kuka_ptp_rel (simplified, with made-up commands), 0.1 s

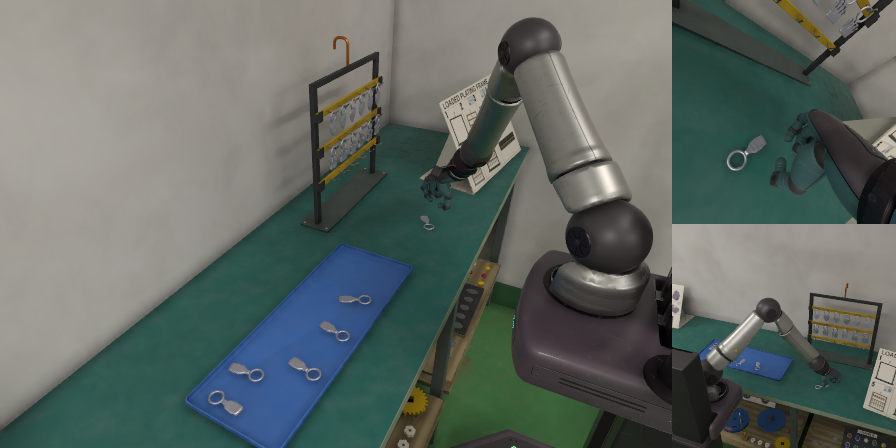R joints 46 51 -10 95 -84 -16 71, 441 -434 819, -3 -4 -100, 85 -53 0, 15, tips 18 25 106, 17 68 108, 6 43 74, -10 40 66, -21 39 60. Torso joints 674. Base. Camera 148 719 1496, 40 -74 -54, -89 -46 -1

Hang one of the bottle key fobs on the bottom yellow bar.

PTP_REL {A1 0.76, A2 1.26, A3 -0.47, A4 -2.26, A5 -4.63, A6 -5.37, A7 -1.50}
GRIP(15.4)
